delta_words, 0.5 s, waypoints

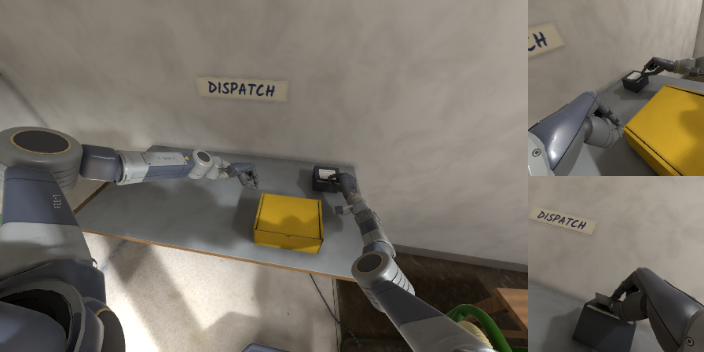R 298 585 621, -34 51 79, 10 -82 57, 0, tips 16 42 123, 18 52 125, 6 45 63, -10 43 56, -22 42 51. L -34 510 507, 41 91 -6, -56 20 -80, 0, tips 15 -39 123, 17 -51 125, 7 -44 68, -10 -41 60, -21 -41 54. Base. Head 10 42. Camera 686, 0 67 74, 100 0 0

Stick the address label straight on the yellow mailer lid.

R up 6 away 3 tipaway 0t501511496i501487495m500499500r500500500l500500500 L right 0t500496500i501503499m500500500r500500500l501501501 B500499500
